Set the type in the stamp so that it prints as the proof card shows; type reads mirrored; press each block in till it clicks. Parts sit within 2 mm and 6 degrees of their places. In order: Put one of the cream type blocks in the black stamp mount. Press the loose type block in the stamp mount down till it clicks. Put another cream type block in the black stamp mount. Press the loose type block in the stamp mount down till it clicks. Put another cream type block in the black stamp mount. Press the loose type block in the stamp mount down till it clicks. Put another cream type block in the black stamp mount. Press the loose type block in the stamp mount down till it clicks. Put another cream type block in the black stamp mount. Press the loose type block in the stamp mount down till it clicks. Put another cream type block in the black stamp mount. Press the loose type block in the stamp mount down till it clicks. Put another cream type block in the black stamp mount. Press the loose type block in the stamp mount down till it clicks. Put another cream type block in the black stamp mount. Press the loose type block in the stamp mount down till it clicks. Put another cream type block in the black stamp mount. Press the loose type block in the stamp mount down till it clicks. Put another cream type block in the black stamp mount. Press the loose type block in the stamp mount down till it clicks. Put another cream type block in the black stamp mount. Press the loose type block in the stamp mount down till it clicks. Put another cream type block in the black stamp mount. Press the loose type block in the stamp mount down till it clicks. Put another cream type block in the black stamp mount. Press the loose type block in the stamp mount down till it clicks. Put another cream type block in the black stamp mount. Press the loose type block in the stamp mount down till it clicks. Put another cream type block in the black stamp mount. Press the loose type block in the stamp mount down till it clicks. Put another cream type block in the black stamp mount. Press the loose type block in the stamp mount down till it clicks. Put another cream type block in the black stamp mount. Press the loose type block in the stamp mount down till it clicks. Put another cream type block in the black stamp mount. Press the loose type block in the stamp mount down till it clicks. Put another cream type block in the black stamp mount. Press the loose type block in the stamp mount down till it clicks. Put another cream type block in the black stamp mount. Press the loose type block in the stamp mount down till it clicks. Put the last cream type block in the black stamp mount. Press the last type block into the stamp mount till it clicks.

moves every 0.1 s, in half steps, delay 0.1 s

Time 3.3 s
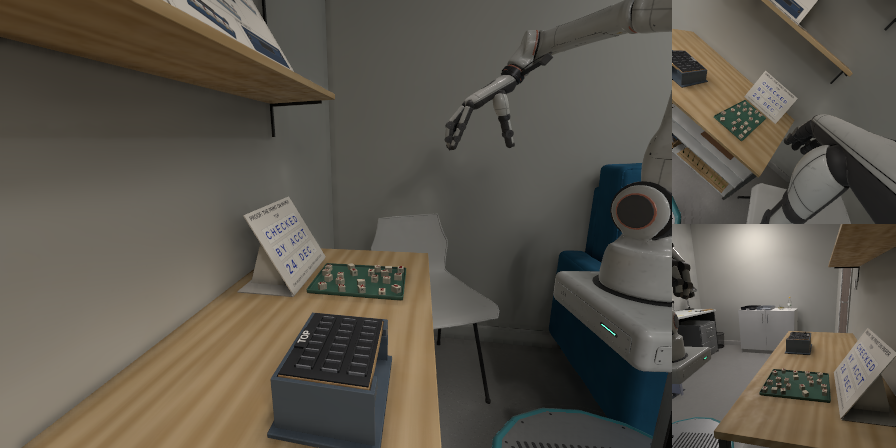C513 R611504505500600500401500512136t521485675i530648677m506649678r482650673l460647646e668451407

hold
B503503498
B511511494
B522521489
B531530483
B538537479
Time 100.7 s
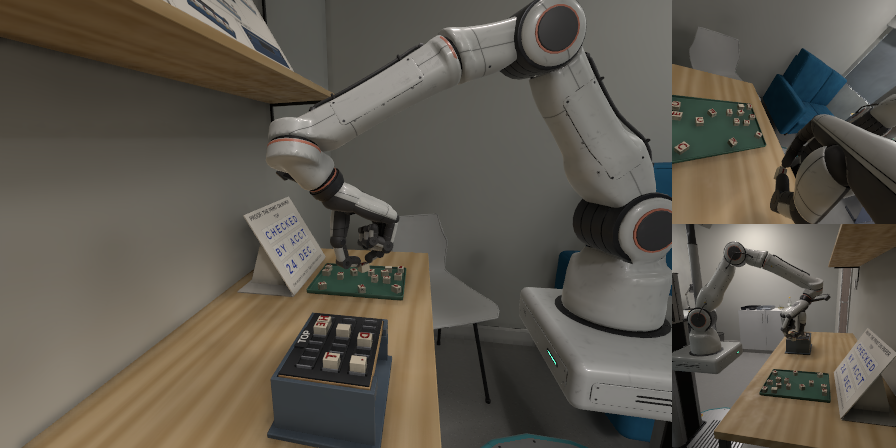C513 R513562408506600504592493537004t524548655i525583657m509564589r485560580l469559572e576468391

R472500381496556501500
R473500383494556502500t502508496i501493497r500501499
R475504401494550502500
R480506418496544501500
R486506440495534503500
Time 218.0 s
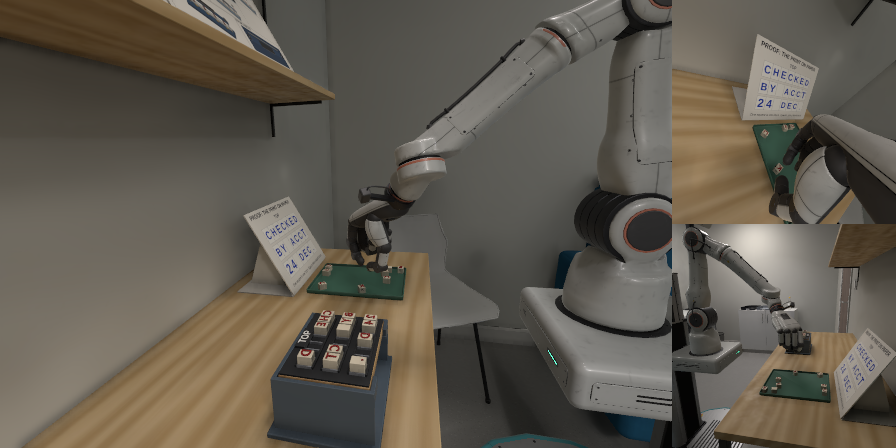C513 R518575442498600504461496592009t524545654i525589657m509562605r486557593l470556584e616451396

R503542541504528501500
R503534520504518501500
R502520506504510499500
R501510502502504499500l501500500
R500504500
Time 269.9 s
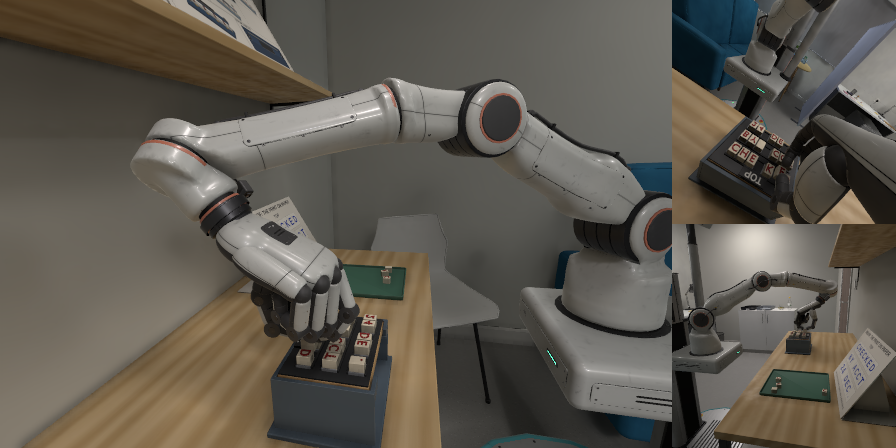C513 R489567353504600505596497473004t524548655i525583657m509564589r486561580l469559572e553495376

R502506501
R502504501
Rt500509496i501493497
R502500501
hold
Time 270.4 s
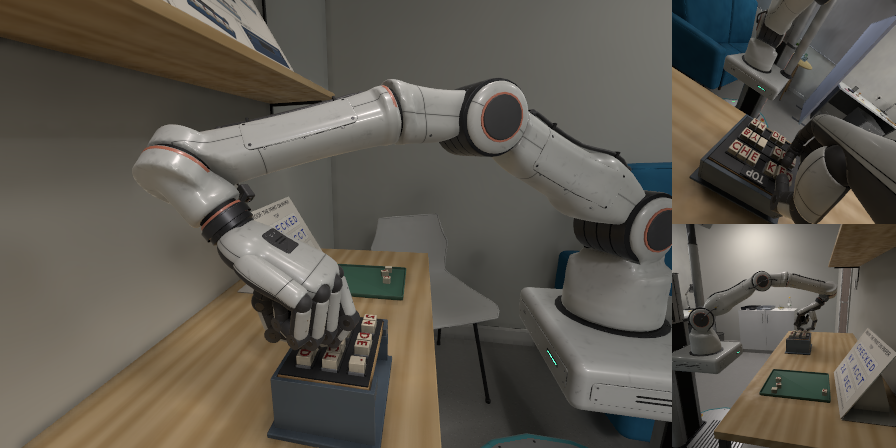C513 R489569353504600505596498473004t524548655i525583657m509564589r486561580l469559572e553494376

hold
hold
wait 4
R502498501499504496500
R501498504498506494500
hold
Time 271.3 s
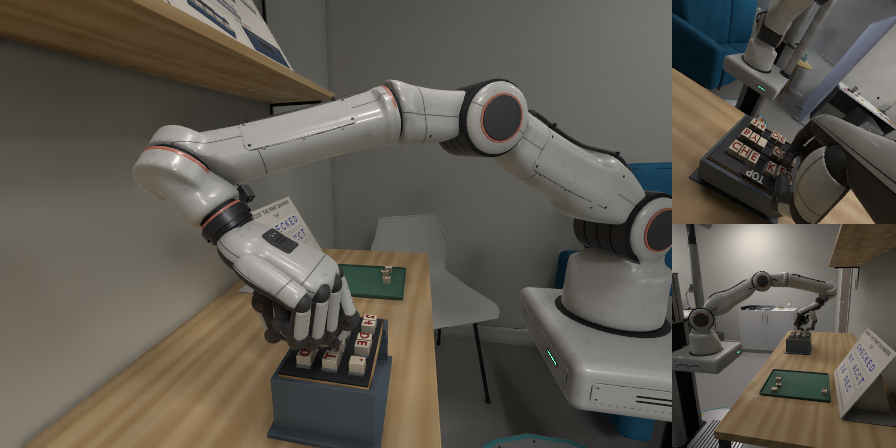C513 R489569353506600504596496471004t524548655i525583657m509564589r486561580l469559572e552496377

hold
hold
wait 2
R504496501
R505496503
hold
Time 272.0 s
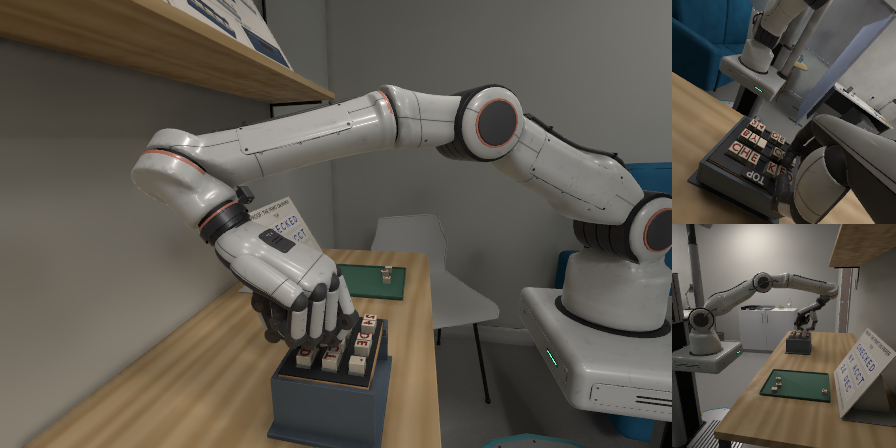C513 R489569353507600504595495470004t524548655i525583657m509564589r486561580l469559572e552496377

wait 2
R502500499
R502502499
R502504499
R502504501
R502506501
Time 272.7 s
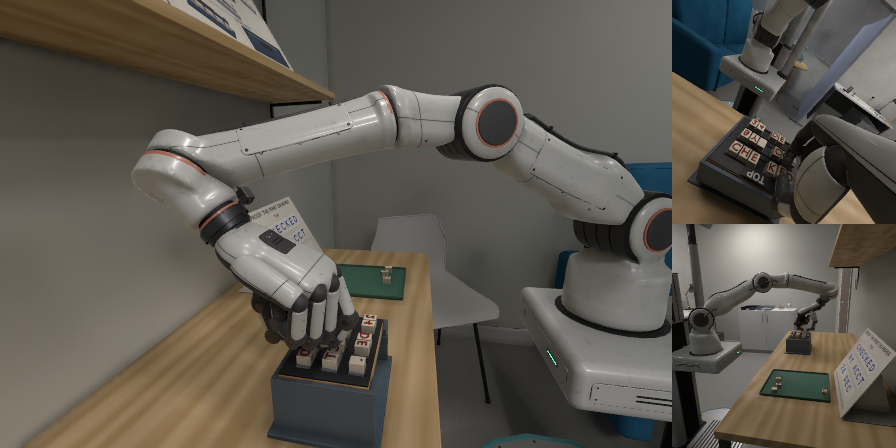C513 R489569353507600504595495470004t524548655i525583657m509564589r486561580l469559572e552496377

R502504501
R502504501
hold
hold
R502502501t501504498i501496498
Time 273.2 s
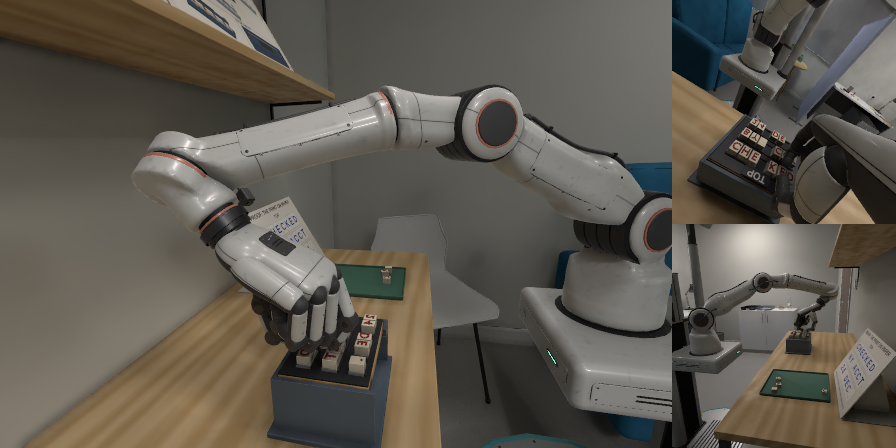C513 R489570353506600504595495470004t524548655i525583657m509564589r486561580l469559572e552496377

R502500501t501500500i500499500
R502498501t500499500i500501500
R502496501t500498500i500502500
R503490503494500500500
R503484505488502501500t500504500i500496500m499498516r500496514l501496512
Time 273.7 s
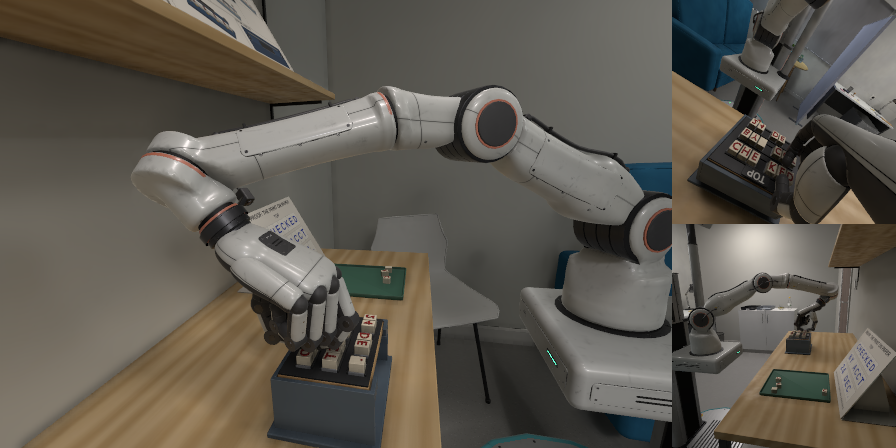C513 R489569353507600502595494471007t524546655i525585657m509564589r486561580l469559572e552496377

R503486505t500506500i500495500
R502492501496500501500i501495500
Rt501504500i501494499m500501503
Ri501494499
R502500501t500503500i500495500
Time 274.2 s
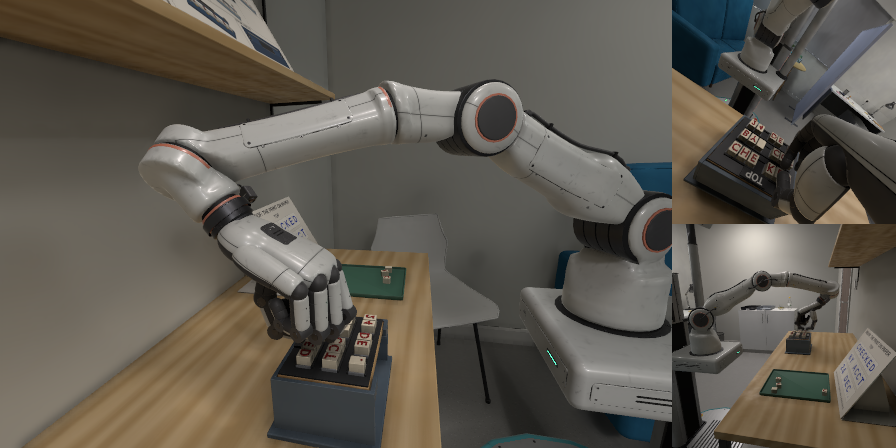C513 R489567353506600498595494470000t525554655i527577657m509561605r486557594l469555584e553494379

R502502501t500504500
R502504501t500504500i500498500
R502506501t500504500
R502512501t500501498i501496498m500500499r500500499
R502518501t501502498i501495498m500500497r500501497l501501498
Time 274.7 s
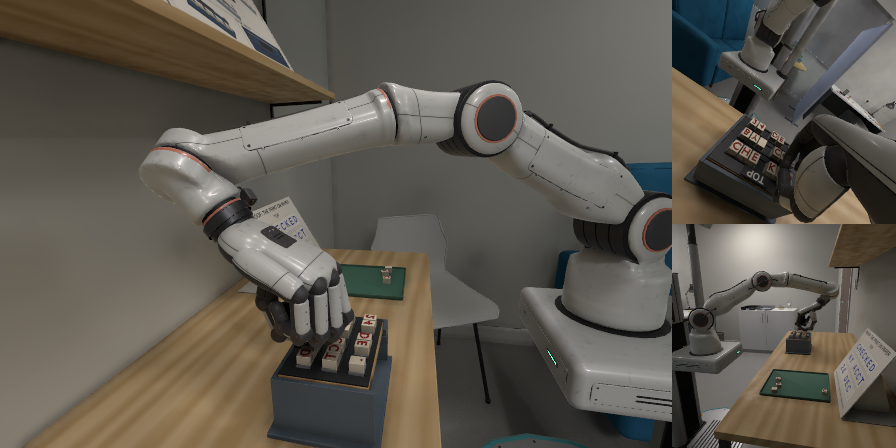C513 R489569353506600498595494470000t524557655i527575656m509561605r486557594l469555584e553495379

R502522501t501505497i501493497m500500495r500500496l501501496
R502524501t501507497i501493497m500500495r500500496
R503524503t501507498m500500495r500500496l501501496
Rm500500496r500501496l501501497
Rm500500496r500501496l501501497
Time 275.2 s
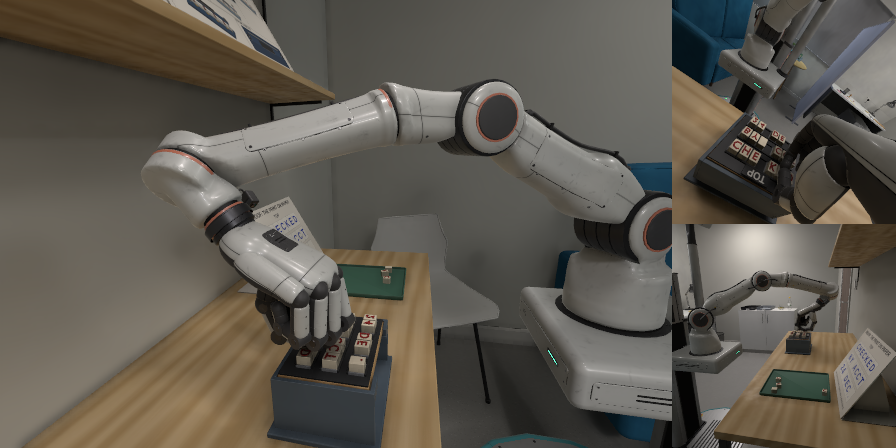C513 R489570353505600498595494470000t525557652i527573654m509562597r486557587l470557578e553494378

Rm500500496r500501496l500501497
R501520504m500500496r500501496l500501497
R501510504m500500496r500501496l500501497
R503498503m500501497l500501497
R504492507m500502498r499502498
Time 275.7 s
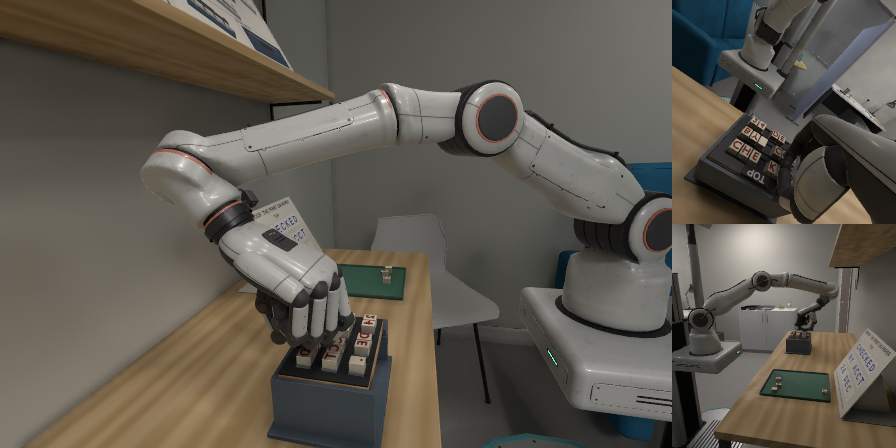C513 R489569353506600498595494470000t525557653i527573655m509562591r486559581l469559573e553494378

R506488515m500502498r499502498l500501499
R515484533
R522482552t501506497i501494497r500501499
R532484580500496500500t500502498i500499498m500500503r500499502l501499502
R540488603500494500500t500494500i499508500m500499506r500498505l501498505
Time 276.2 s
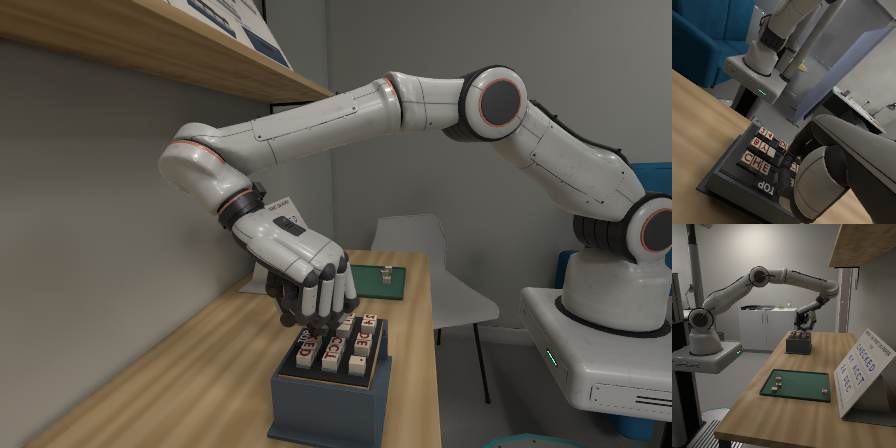C513 R493566365506600498596494472000t525557654i527573656m509564590r486560580l469559573e557486384

R545492614501492498500t500489501i498514501m500496511r500497511l502496508
R548496617501490498500t500489501i498513501m499498512r500499507l501497509
R549500619501490498500r500500503
R546500618501490498500m500500503r500500503
R546504618503490497500m500501502l500500502
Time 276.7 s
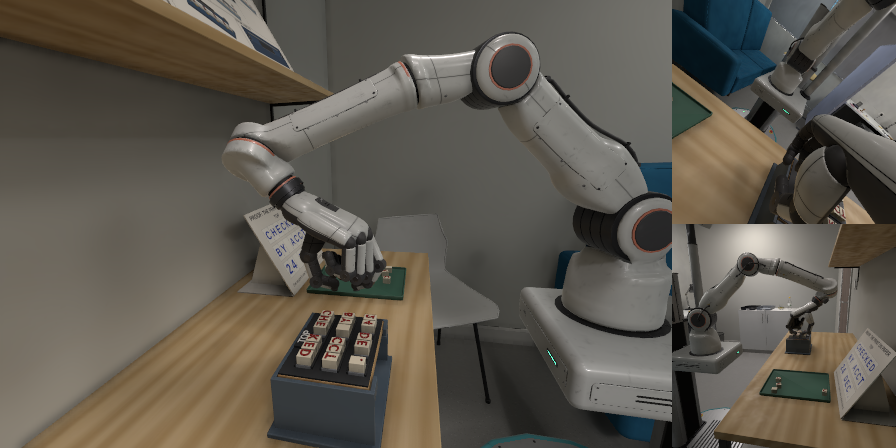C513 R506566396505600497598494480009t524545654i525589656m509561604r486558590l470555583e567474395

R546506618503490497500r500500503
R547508620503490497500r500500502
R546510618503490497500
R546512618504488499500i500499500
R546514616504488499500
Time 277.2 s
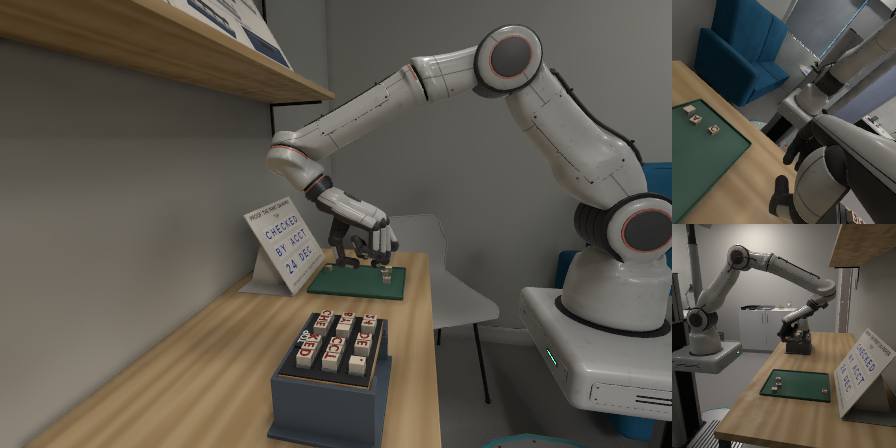C513 R518569428506600498599494489010t524545654i525589656m509562605r486557594l470555585e574470406

R546516618504490499500
R546522616502490499500
R546528616502490499500
R543532613504490499500
R538536595504490499500
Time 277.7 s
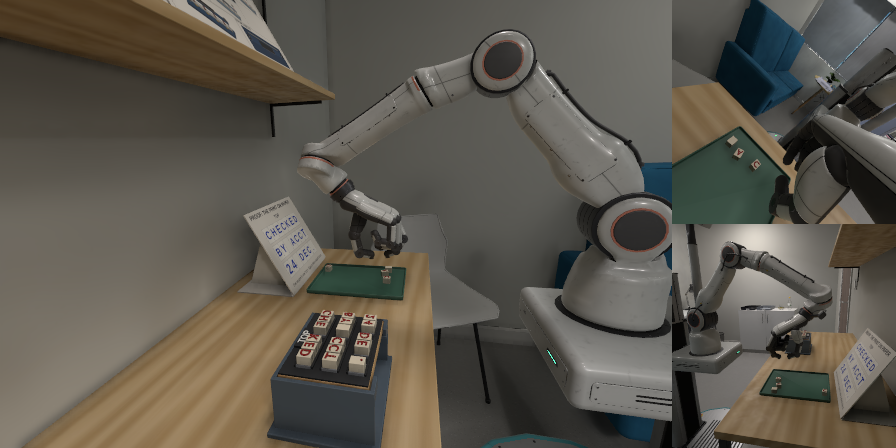C513 R530575459506600499600494499009t524545654i525589657m509562605r486557594l470555585e577470416

R530536575504490499500
R519534549
R511530526502496499500
R505518511
R503508503
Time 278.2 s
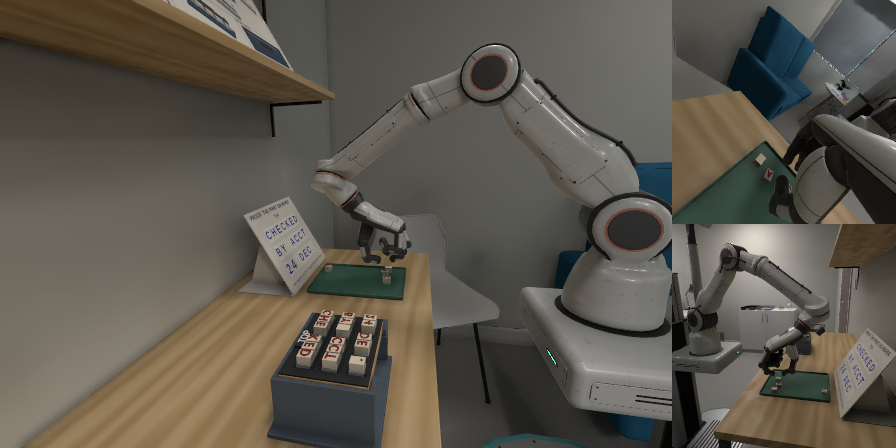C513 R534584471507600499600493504009t524545654i525589657m509562605r486557594l470555585e576472421

R502504499
hold
hold
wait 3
R501500498
hold
